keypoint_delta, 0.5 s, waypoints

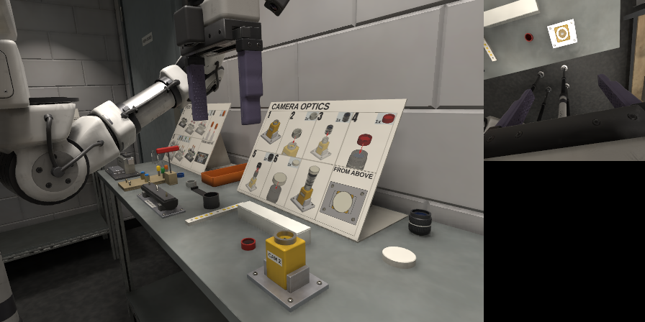R -26 18 363, 0 100 0, 57 0 -82, 110. Base. Camera 289, -1 22 98, 100 6 0

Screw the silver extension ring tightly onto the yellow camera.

R481514566506501451495501548 B500500500
